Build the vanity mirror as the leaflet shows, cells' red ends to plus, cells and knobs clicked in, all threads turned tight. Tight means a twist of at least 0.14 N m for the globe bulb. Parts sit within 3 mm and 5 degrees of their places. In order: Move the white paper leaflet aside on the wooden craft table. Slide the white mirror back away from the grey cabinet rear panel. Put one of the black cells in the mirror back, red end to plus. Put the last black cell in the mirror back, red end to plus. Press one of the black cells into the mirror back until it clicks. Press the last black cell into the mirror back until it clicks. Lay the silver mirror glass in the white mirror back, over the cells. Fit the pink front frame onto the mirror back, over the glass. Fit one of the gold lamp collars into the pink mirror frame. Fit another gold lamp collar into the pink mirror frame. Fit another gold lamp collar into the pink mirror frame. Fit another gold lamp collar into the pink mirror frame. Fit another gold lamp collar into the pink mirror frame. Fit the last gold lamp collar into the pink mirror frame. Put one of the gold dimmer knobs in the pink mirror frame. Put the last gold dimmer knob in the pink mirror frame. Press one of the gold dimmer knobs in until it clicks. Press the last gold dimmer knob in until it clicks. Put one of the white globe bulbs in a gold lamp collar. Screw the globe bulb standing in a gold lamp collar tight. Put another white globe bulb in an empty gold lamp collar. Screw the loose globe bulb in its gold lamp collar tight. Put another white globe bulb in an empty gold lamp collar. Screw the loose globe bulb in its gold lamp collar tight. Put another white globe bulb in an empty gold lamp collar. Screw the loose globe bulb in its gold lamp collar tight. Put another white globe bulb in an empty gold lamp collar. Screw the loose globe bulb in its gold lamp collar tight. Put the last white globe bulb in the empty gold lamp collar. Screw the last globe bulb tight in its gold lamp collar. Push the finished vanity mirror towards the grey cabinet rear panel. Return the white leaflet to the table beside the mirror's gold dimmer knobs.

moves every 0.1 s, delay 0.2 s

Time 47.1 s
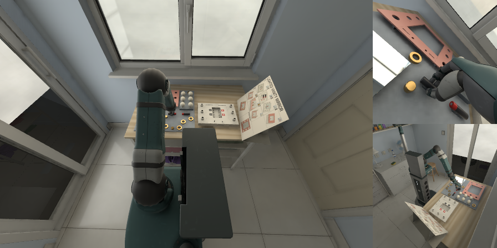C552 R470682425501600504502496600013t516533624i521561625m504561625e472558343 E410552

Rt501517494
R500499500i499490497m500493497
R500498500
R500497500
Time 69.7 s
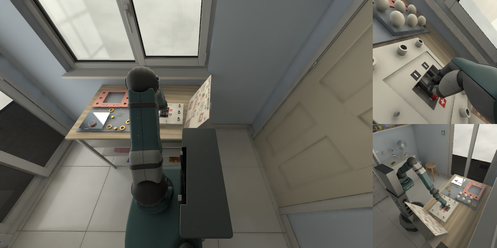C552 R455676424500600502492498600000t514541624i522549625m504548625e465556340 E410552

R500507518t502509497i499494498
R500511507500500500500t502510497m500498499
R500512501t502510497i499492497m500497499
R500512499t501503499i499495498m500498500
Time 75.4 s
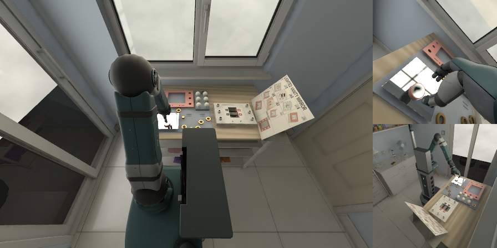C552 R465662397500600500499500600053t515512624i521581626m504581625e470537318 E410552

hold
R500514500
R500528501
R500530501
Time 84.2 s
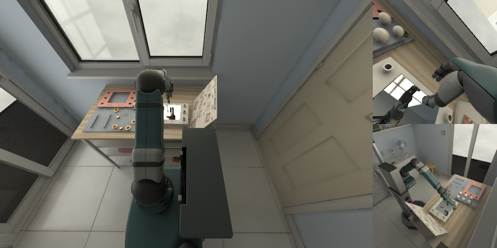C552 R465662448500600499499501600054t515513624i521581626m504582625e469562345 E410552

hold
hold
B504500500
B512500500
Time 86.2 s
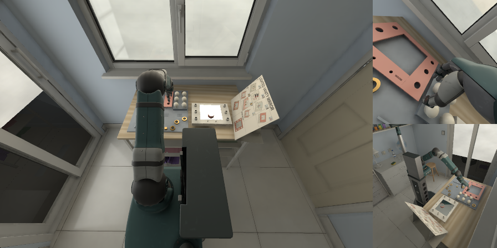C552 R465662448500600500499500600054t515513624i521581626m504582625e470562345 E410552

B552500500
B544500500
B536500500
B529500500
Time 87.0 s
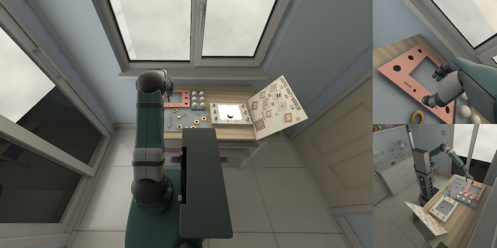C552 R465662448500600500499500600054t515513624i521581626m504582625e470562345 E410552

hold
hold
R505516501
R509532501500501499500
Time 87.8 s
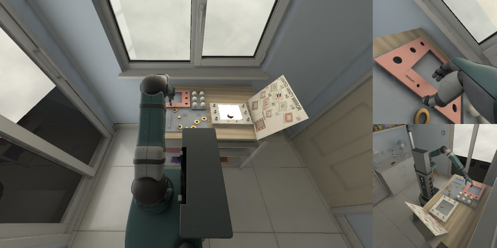C552 R468675449501600500500500600052t515513624i521580626m504581625e471569350 E410552

R501512500t500504500i500494500m500495500
R500504500t500499500i500494500m500495500
Rt500504500i500497500m500499500
Rt501514498i500493498m500498499
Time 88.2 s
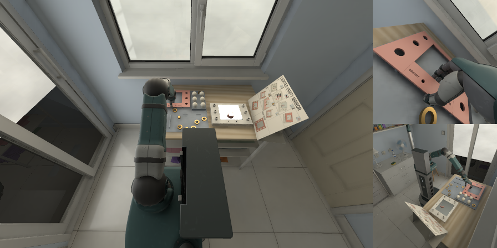C552 R469681449501600500500500600043t515516625i521574626m504575625e471573352 E410552

Rt502524495i500489497m500496498
Rt502525494i500486497m500494498
R500497500t502525494i500484496m500491498
R500484499t502524494
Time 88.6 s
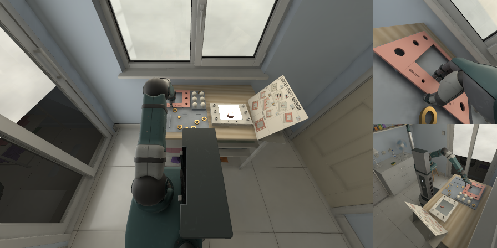C552 R469681449501600500500500600041t515519624i521574625m504575625e471573352 E410552

R500471496
R500467483
R499470468501500500500
R499478458
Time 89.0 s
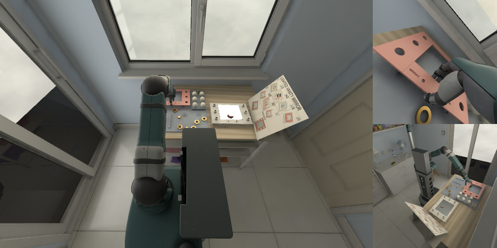C552 R469671444501600500500500600040t515519624i521574625m504575625e471565347 E410552

R499484453502500500500
R499488451
R499488451501500500500
R499489452501500500500
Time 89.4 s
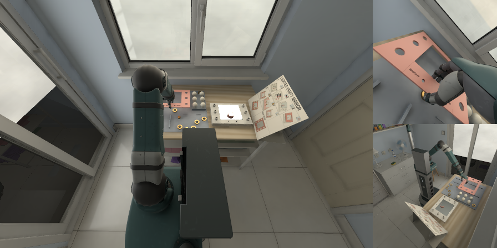C552 R468665427501600502500498600040t515519624i521574625m504575625e471550335 E410552

R501490453501500500500
R504492459501501500500
R506495467501502500500
R505498482
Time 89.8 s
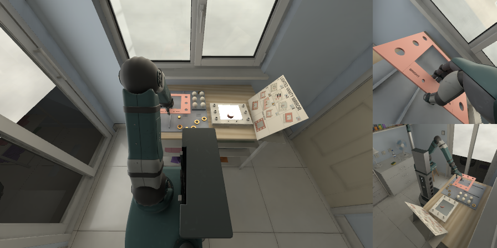C552 R469661408501600504501496600040t515519624i521574625m504575625e471540322 E410552

R502499494
hold
hold
hold
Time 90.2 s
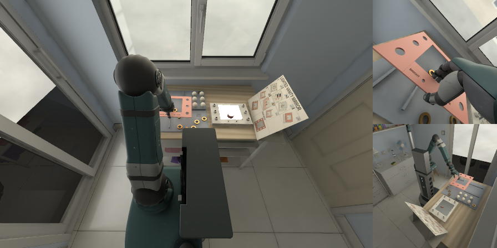C552 R470660403501600504502496600040t515519624i521574625m504575625e471538319 E410552

B495500500
B487500500
B477500499
B468500499
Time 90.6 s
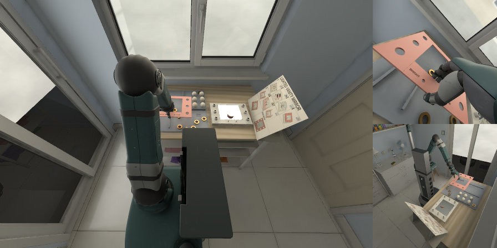C552 R471660403501600504502496600040t515519624i521574625m504575625e472538319 E410552

B459500499
B452500499
B445500499
B439500499
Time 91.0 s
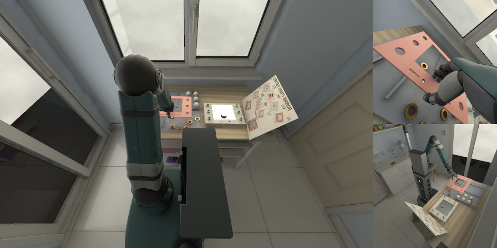C552 R470660403501600504502496600040t515519624i521574625m504575625e472538319 E410552

B435500499
B432500498
B430500498
B429500498
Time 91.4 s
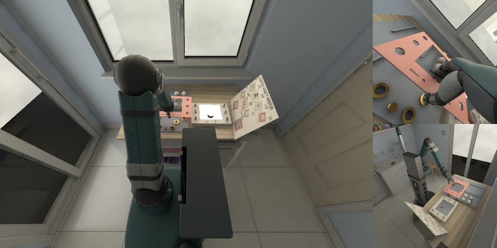C552 R470660403501600504502496600040t515519624i521574625m504575625e472538319 E410552

B430500499
B432500499
B436500499
B441500498
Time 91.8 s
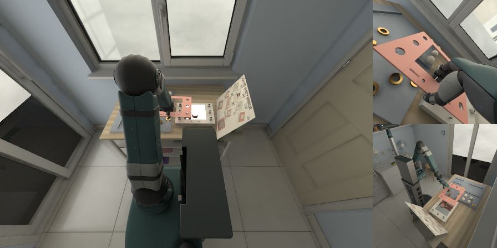C552 R470660403501600504502496600040t515519624i521574625m504575625e471538319 E410552

B446500498
B453500499
B461500499
B469500499
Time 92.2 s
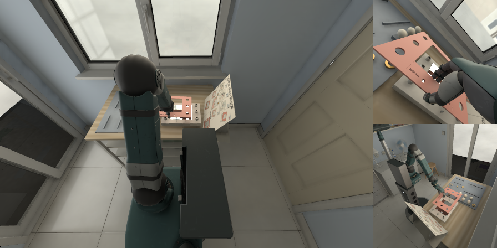C552 R470660403501600504502496600040t515519624i521574625m504575625e471538319 E410552

B478500500
B488500500
hold
hold
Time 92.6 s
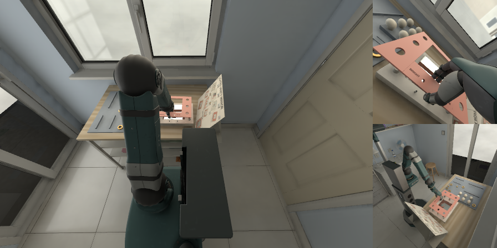C552 R470660403501600504502496600040t515519624i521574625m504575625e471538319 E410552

hold
hold
R502505500
R504512500501500499500
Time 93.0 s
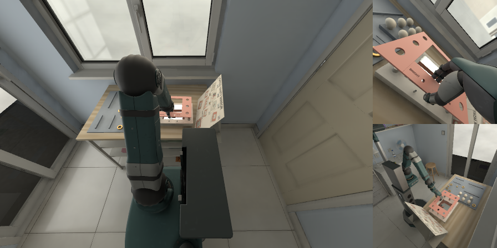C552 R470660403501600504502496600040t515519624i521574625m504575625e471538319 E410552

R505515500
R505515501500499499500
R505515500500499498500
R505514500
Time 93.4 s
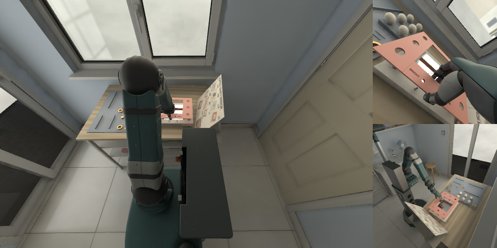C552 R472666403502600504502496600040t515519624i521574625m504575625e472541324 E410552

R504512500
R502510500
R501505500i499484497m501490497
hold
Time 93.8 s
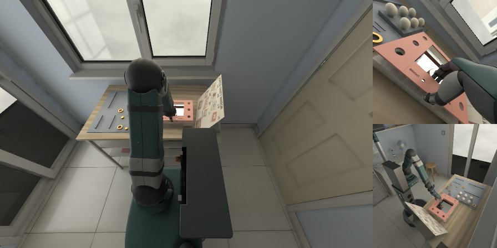C552 R474672403503600504501496600040t515519624i521574625m504575625e473544328 E410552

hold
hold
R500500500501499499500
R500501500502499499500
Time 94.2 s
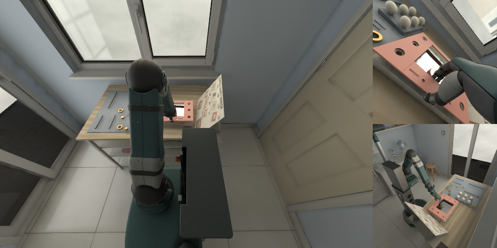C552 R474672403504600504501496600040t515519624i521574626m505575625e473544328 E410552

R500502500
R500502500
R500502501
hold
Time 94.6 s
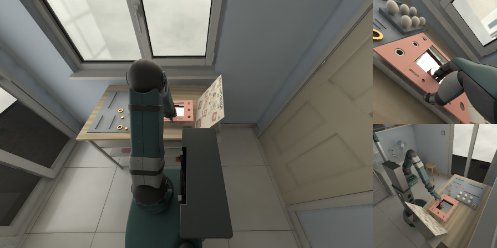C552 R474673403504600505500495600040t515519624i521574626m505575625e473545329 E410552

hold
R500500499
R500500498
hold
hold
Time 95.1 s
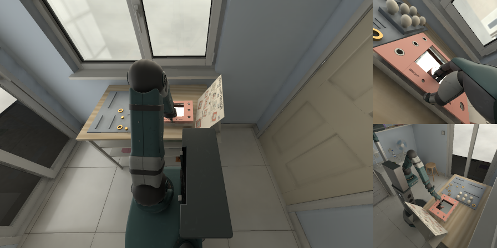C552 R474674403504600505500495600040t515519624i521574626m505575625e473545330 E410552

R500500501
hold
R499501500
hold
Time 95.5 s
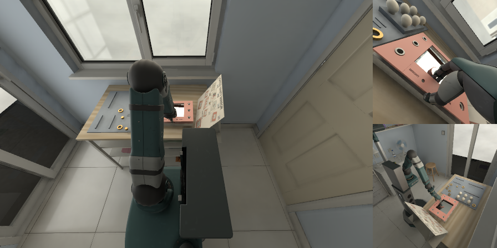C552 R474674403504600505500495600040t515519624i521574626m505575625e473546330 E410552

hold
hold
R500496500
R500493500
R500491500
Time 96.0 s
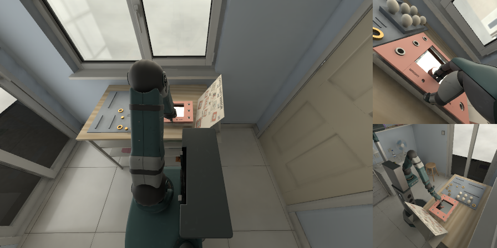C552 R474674403504600505500495600040t515519624i521574626m505575625e473545330 E410552

R500491500
R500494500
hold
hold
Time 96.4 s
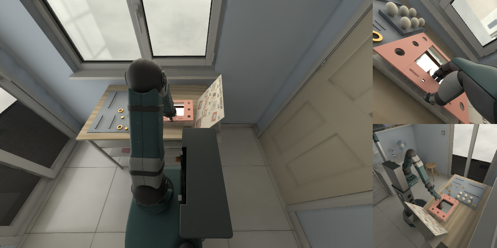C552 R474671403504600505500495600040t515519624i521574626m505575625e473544328 E410552

R500497500
R500495500
hold
hold
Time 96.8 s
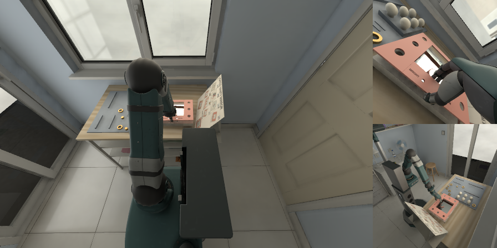C552 R474670403504600505500495600040t515519624i521574626m505575625e473543327 E410552

hold
B497500501
B490500503
B484500505
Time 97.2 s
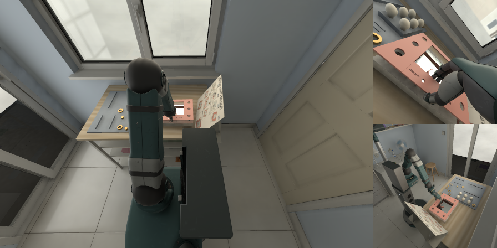C552 R474670403504600505500495600040t515519624i521574626m505575625e473543327 E410552

B487500504
hold
hold
hold
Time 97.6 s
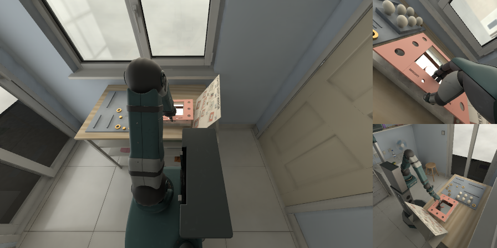C552 R473670403504600505500495600040t515519624i521574626m505575625e472543327 E410552

hold
hold
Rt503523495i499483496
hold
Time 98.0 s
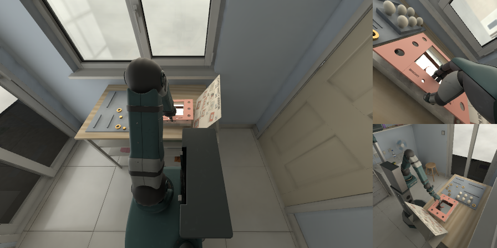C552 R474670403504600505500495600040t515519624i521574626m505575625e473543327 E410552

hold
R495501500501500501500
R491503500500501502500
R491505500500501502500
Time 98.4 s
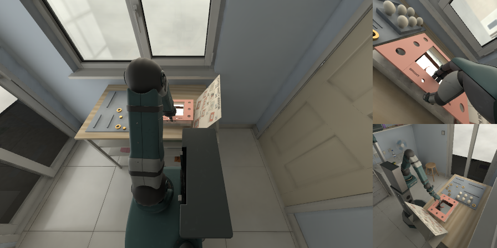C552 R473670403504600505500495600040t517519624i520574626m505574625e472543327 E410552

R494504500
R497503500501500501500
Rt500523495
hold
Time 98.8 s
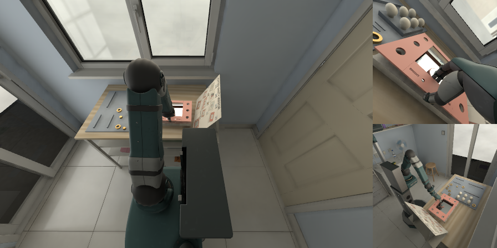C552 R470672403501600505501495600040t517519624i520574626m505574625e472544328 E410552

hold
R500496499
R500494499
R500495500
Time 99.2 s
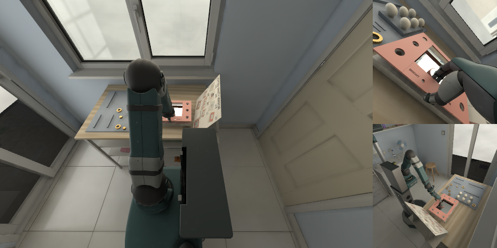C552 R470672403501600505501495600040t515519624i520574626m505574625e472544328 E410552

hold
hold
hold
R500501500500500500500
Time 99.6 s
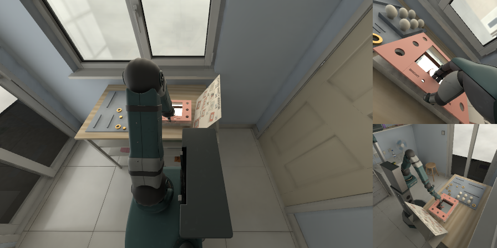C552 R470671403501600505501495600040t515519624i520574626m505574625e471544327 E410552

R500504500
hold
R500501500
hold
hold
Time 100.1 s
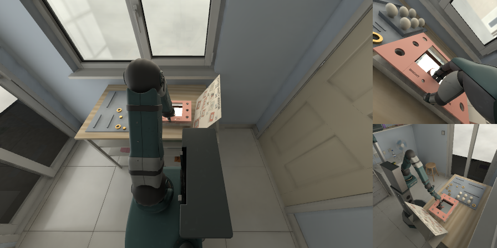C552 R470672403501600504501496600040t515519624i520574626m505574625e472544328 E410552

R500500500
R500501500
R500502500
R500502501
R500501501
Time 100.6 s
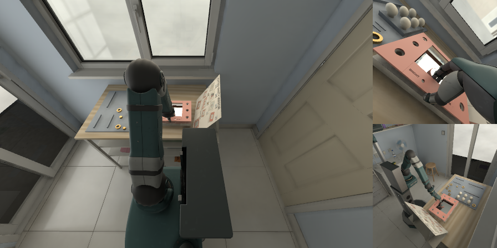C552 R470673404501600504501496600040t515519624i520574626m505574625e472545329 E410552

R500501501
hold
R500500499
hold
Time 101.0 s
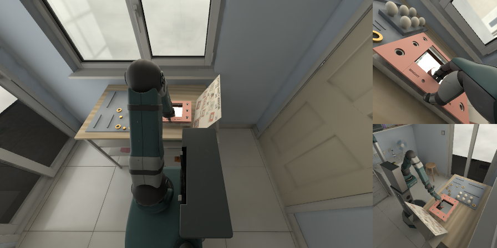C552 R470674404501600504501496600040t515519624i520574626m505574625e472545330 E410552

R500499498
R500499499
R500500500
R500501501
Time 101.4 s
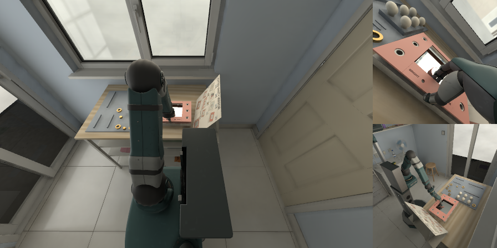C552 R470674403501600504501496600040t515519624i520574626m505574625e472545330 E410552

R500501501
hold
hold
hold
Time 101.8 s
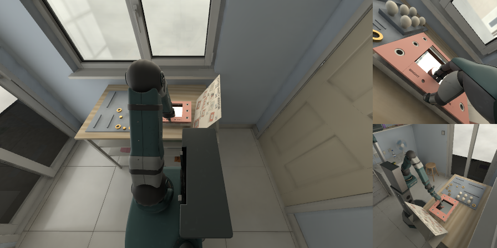C552 R470674404501600504501496600040t515519624i520574626m505574625e472546330 E410552

R499504499499500500500
R499508499497500500500
hold
R500501500
hold
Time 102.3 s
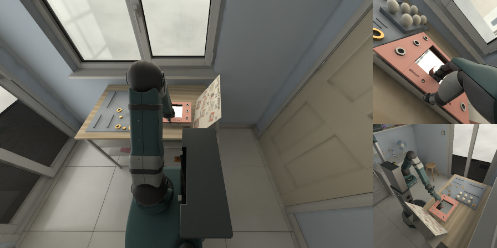C552 R470676404501600501501499600040t515518624i520574626m505574625e472547331 E410552

hold
R500501500500500500500t501512498i500492499m500495499
Rt500499500i500499500m500499500
Rt500498500i500502500m500502500
Rt500496500i500504500m500505500
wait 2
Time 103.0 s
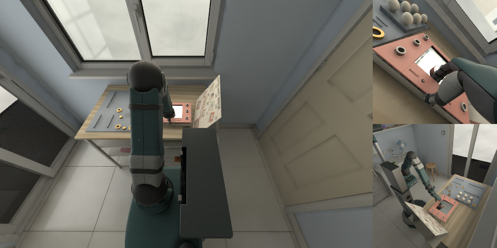C552 R470676404501600501501499600044t515516624i521576626m505574625e472547332 E410552

Rm500504500
Rm500505500
R499497501
R499490501m500506501
R500480501
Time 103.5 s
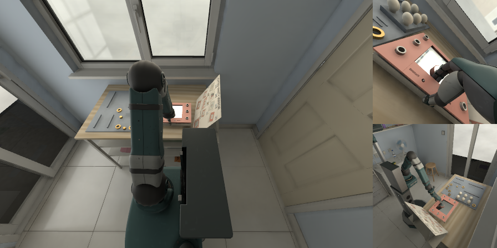C552 R470676403501600501501498600048t515514624i521578626m505577624e472547331 E410552

R500471500i500501500m500500501
R500466500t500501500m500498500
R500467500m500497500
R500475500
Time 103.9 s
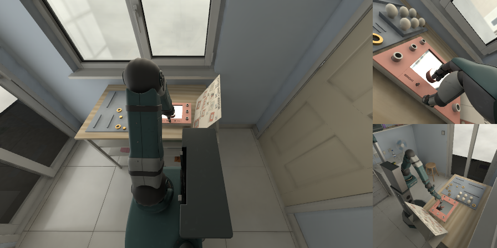C552 R470667404501600501501499600051t515514624i521579626m505581626e471541324 E410552

R500488500
hold
hold
hold
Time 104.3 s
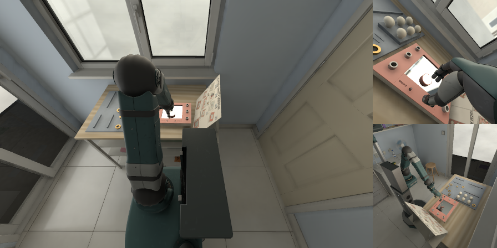C552 R470659404501600501501499600049t515515624i521579626m505579626e471538319 E410552

R481500498500496500500t500501500i500499500m500499500
R459500496500491500500
R439500491500487500500
R426500486500484500500
